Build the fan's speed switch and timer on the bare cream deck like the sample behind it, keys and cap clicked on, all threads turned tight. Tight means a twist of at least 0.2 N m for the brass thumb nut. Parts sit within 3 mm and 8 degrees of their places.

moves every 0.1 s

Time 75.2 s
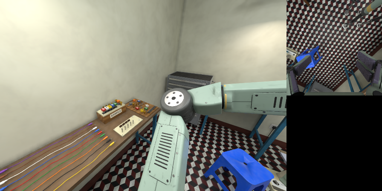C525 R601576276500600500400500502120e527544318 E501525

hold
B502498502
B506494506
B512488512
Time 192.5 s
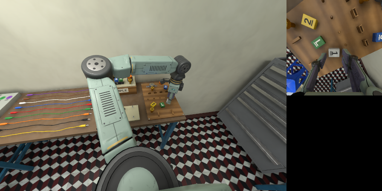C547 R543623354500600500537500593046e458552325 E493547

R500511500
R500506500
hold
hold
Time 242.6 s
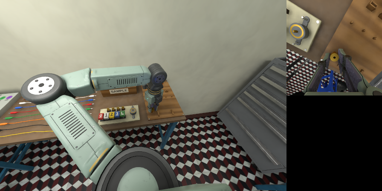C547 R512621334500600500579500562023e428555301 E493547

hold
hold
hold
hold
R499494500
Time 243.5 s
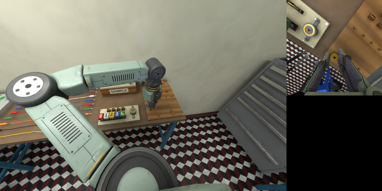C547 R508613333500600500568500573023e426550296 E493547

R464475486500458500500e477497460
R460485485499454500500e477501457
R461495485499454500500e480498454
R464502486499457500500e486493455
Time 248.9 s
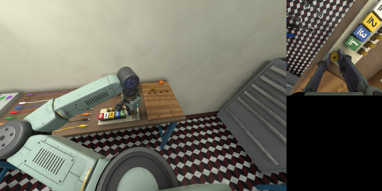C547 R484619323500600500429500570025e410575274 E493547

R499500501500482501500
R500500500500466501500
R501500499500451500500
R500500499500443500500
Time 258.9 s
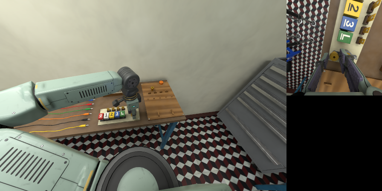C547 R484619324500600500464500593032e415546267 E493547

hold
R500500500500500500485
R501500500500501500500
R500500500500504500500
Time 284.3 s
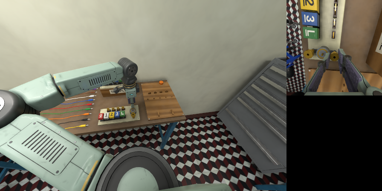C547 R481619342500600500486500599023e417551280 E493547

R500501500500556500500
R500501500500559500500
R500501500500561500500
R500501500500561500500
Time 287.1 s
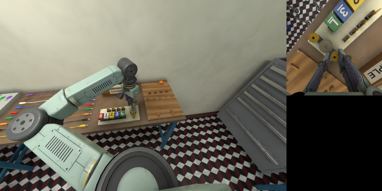C547 R482619342501600500421500562023e414575285 E493547

hold
R499501501500499501510
R499501501500496501509
R499501500500482500500
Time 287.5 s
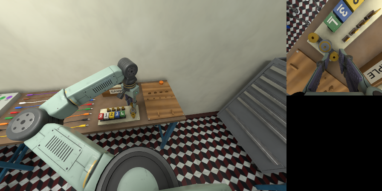C547 R481619342500600500420500560031e414575285 E493547

R500500500500466500500e499490497
R500500500500451500500e500471493
R500499501501443500500
R500499501501440500500
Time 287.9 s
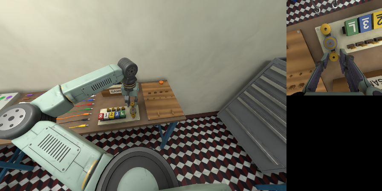C547 R481619343500600500400500501032e414566283 E493547

R500499501500440500500
R500500501500439500500
R500500500501437500500
R500500499501438500500e501489496
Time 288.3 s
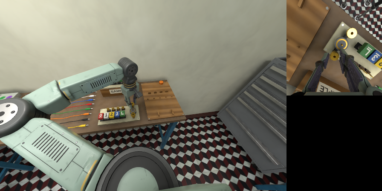C547 R481619343499600500434500425032e415559282 E493547

R500499500500439499500
R500500500500438499500
R500500500501438500500
R500500500501439500500
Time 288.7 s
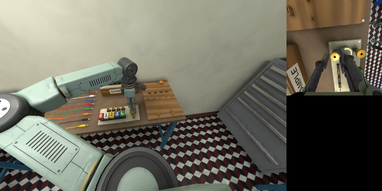C547 R481619343500600500515500401032e416554280 E493547

R500499500500438500500e504486498
R500499500500438500500e502493499
R500500500500439500500e499504501
R500500500500439500500e499500499
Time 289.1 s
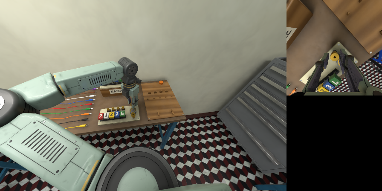C547 R481619343500600500585500448032e417550280 E493547

R500500500500439500500e498505501
R500499500501438500500e500500500
R500500500501438500500e499503500
R500500500500438500500e500500500
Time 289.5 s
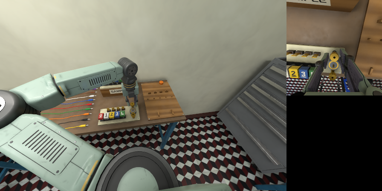C547 R481619343500600500595500532032e417551280 E493547

R500500500500439500500e502494499
R500500500500439500500e500500500
R500499499500439500500e500499499
R500500499500439500500e499504501
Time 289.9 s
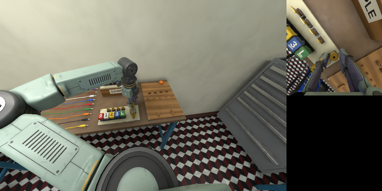C547 R481618343500600500537500593032e417551279 E493547

R500500499500439500500e500500500
R501500500501446500500
R500500500500456500500
R500499500500472500500
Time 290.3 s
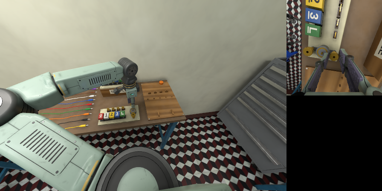C547 R481619342500600500462500592032e418548279 E493547

hold
R500500500
hold
R500500500500500500485
R500500500500501500500
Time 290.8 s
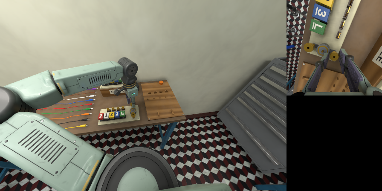C547 R481618342500600500453500588032e418547279 E493547

R500500500500504500500e498506501
R500500500500517500500
R500500500500533500500
R500500500500548500500
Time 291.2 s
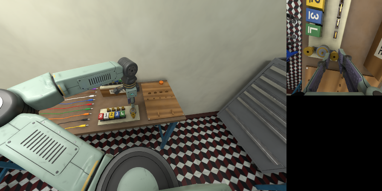C547 R481618342500600500475500597023e417550279 E493547

R500500500500557500500
R500500500500561500490
R500500500500562500500e496522505
R500501500500561500500
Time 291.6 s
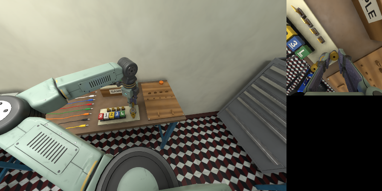C547 R481618342500600500555500584023e415558281 E493547

R500501500499562500500
R500501500499561500500
R499501499500562500500
R499501499500562500500
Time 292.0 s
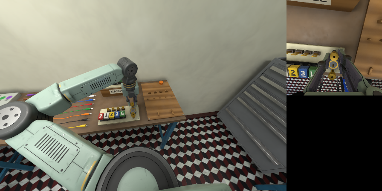C547 R481618342500600500599499512023e414565282 E493547

R499501499499563501500e499519505
R499501500499562501500
R499501500499562501500e500508503
R499501500500560501500e500495499
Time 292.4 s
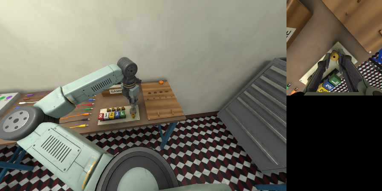C547 R481618342500600500572500431023e414571284 E493547

R499501500500561501500
R499501500500563501500
R499501500500561501500e500493498
R499501500500562501500
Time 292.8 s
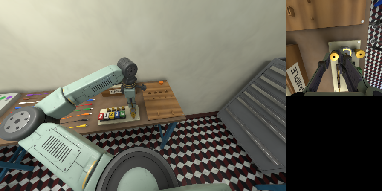C547 R482618342501600500494500400023e414570283 E493547

R499501500500562501500
R499501500500562501500e500507502
R499501500500561501500e501491499
R499501500500561501500
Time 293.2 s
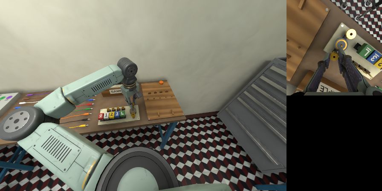C547 R482619342500600500420501441023e414570283 E493547

R499501500500562501500
R499501500499563501500e500509503
R499501500500560501500e501492499
R499501500500554501500
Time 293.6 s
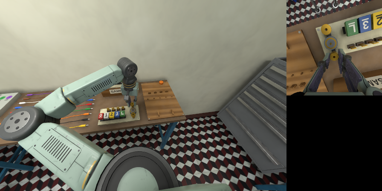C547 R481618342500600500403500523023e414571283 E493547

R499501500500546501500
R500501500500528501500
hold
hold
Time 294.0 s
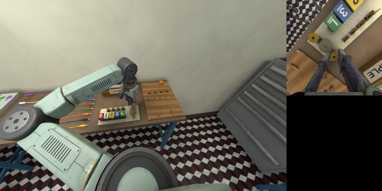C547 R481618342500600500421500561023e414571284 E493547

hold
R499501500500500500510
R499501500500496500509
R500500501500482501500
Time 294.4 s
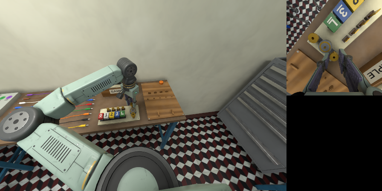C547 R481619342501600500420500560030e414571283 E493547

R501499501500466501500
R501500501500451500500
R500500500500442500500
R499500500500439500500
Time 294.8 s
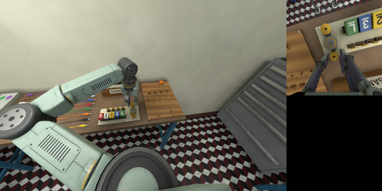C547 R481619343500600500400500502032e414567283 E493547

R500500500500439500500
R500500501501439500500
R500500500501438500500
R500500500501438500500e503479495
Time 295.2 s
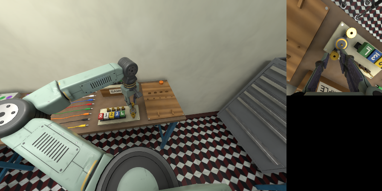C547 R481619343500600500433500426032e415560282 E493547

R500500500500438499500
R500500500500438499500
R500500500500438500500
R500500500500438500500e502492498
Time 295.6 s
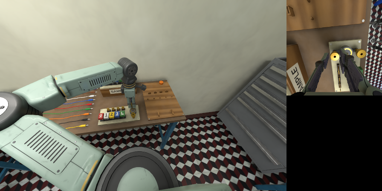C547 R481619343500600500515500401032e417552280 E493547

R500499500501439500500e500498498
R500500500501439500500
R500500500500439500500e500500500
R500500500500439500500
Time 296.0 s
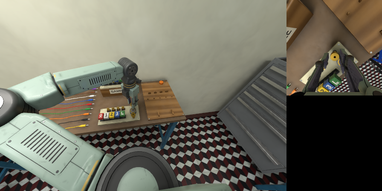C547 R481619343500600500585500448032e417550280 E493547

R500500500500439500500e498506501
R500499500500438500500e499501500
R500500500500439500500e498505501
R499500500500438500500e500501500
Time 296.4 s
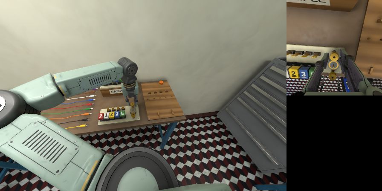C547 R481619343500600500595500531032e417551280 E493547

R500500500501438500500
R500500500501439500500e501499500
R500500499500438500500e500500500
R501501499500438500500e498506502
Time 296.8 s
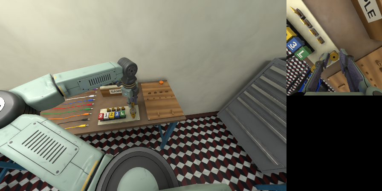C547 R481619343500600500537500593032e417551279 E493547

R500500499500439500500e501500501
R501500499500445500500
R500500500500454500500
R500500500500473500500e502493498
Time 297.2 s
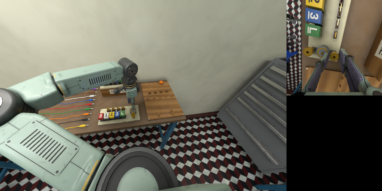C547 R481619342500600500462500592032e418548279 E493547

hold
hold
hold
R500500500500501500485
R500500500500504500500
